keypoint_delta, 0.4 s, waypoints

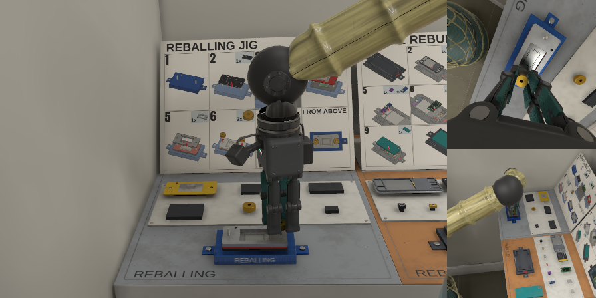R 72 428 762, 1 100 0, -15 0 99, 22. Camera 487, -2 37 93, 100 4 0

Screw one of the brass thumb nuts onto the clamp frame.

R501507500498499506500499495
